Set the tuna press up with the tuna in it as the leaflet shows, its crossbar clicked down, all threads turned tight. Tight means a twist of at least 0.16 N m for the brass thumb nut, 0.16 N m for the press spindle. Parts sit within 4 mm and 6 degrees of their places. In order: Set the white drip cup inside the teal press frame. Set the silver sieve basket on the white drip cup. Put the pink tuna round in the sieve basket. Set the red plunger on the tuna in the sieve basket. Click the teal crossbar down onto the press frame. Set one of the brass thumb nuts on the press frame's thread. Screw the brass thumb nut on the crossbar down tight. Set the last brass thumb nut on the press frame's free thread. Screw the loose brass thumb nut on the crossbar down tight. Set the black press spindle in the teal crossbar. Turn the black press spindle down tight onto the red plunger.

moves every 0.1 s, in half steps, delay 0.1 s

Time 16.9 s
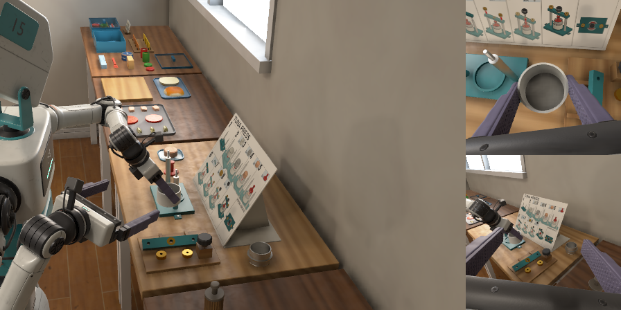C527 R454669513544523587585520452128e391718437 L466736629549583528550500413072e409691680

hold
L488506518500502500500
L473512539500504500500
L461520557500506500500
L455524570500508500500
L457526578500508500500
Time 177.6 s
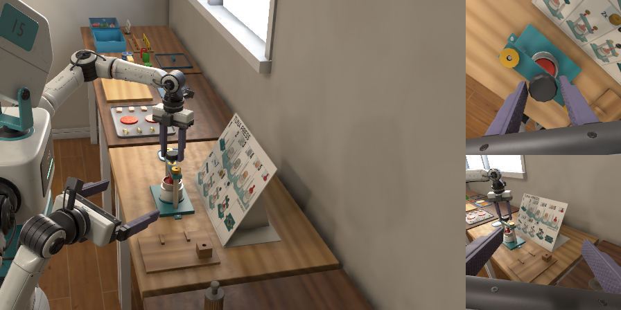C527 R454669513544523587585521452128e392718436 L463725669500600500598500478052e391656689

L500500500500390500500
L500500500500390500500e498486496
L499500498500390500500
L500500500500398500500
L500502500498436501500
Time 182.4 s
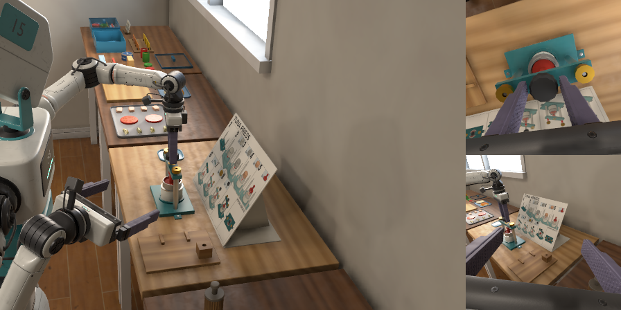C527 R454669513544523587585520452128e392718436 L463726669500600500483500599052e391662691

L500500500500406500500
L500500500500390500500e499490498
L500500500500390500500
L500500500500390500500
L500500500498390501500
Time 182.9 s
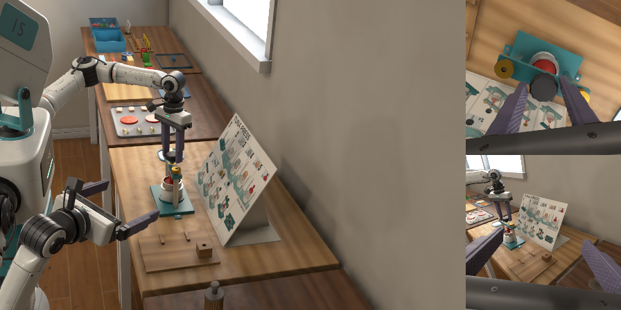C527 R454669513544523587585520452128e392718436 L463725669500600500414500551052e391661690

L500500500498390501500
L500500500500390500500e499492498
L500500500500390500500
L501500497500390500500
L500500500500388500500
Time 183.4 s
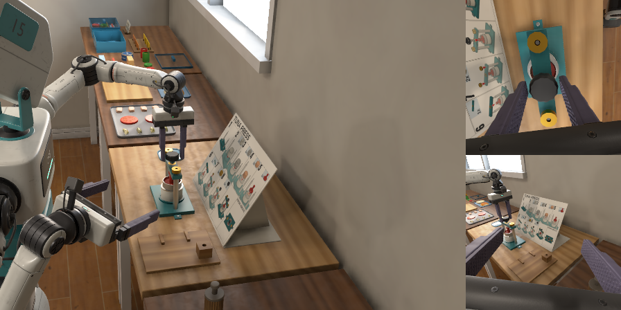C527 R454669513544523587585521452128e392718436 L463725669500600500413500451052e391660690

L500500500500388500500e499490498
L500500500500390500500
L500500500500390500500
L500500500500390500500
L500500500500390500500e499492498
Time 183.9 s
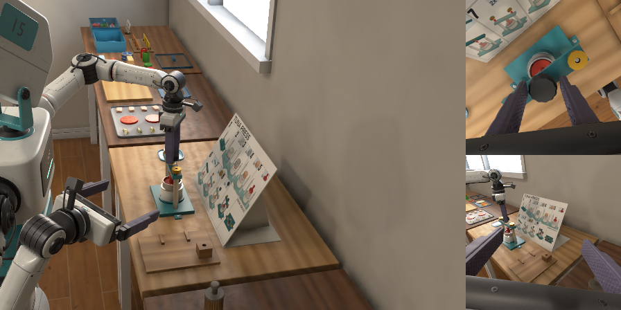C527 R454669513544523587585520452128e392718437 L463726669500600500499500400052e391659690

L500500500500390500500
L500500500500390500500
L500500500500390500500e501492497
L500500500500390500500
L500500500500390500500
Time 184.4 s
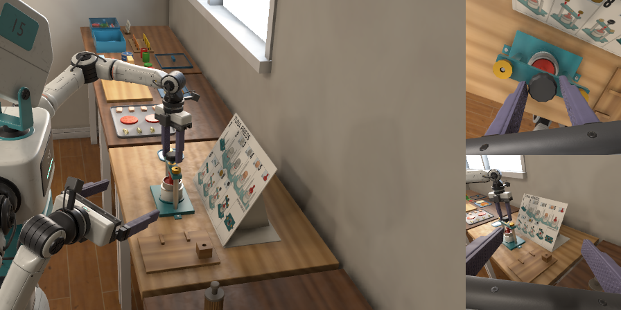C527 R454669513544523587585520452128e392718437 L463725669500600500586500449052e391657689

L498500501500388500500e499492498
L500500500500388500500
L502500499500390500500
L500500500498390501500e500488496
L500500500498398501500
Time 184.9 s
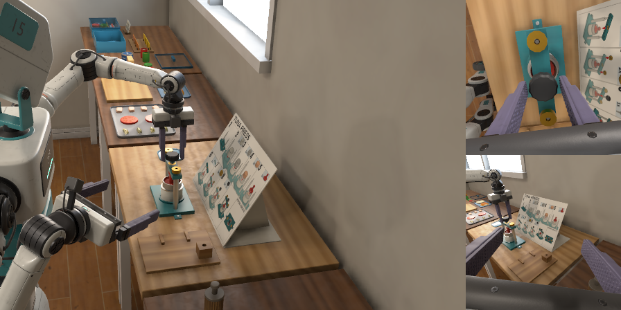C527 R454669513544523587585520452128e392718437 L463726669500600500587500549052e391654689

L500500500500436500500
L500500500
hold
L500500500500500500483
hold
hold
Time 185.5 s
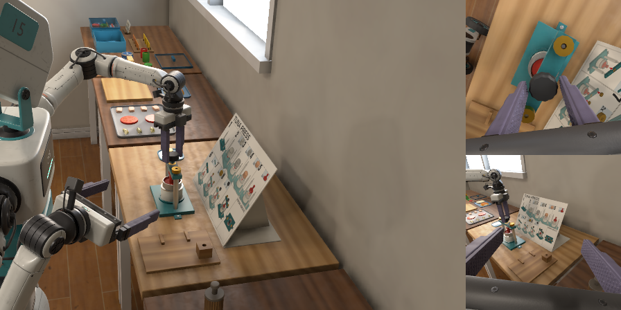C527 R454669513544523587585520452128e392718436 L463726669500600500562500578052e391654689

hold
hold
hold
L500500500500508500500
L500500500500546500500
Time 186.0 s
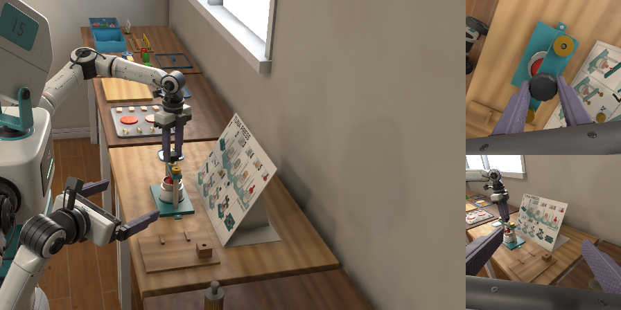C527 R454669513544523587585520452128e392718436 L463726669500600500563500578042e391654689

L500500500500588500490
L500500500500606500500
L500500500500610500500e503506501
L500500500500612500500
L500500500500610500500
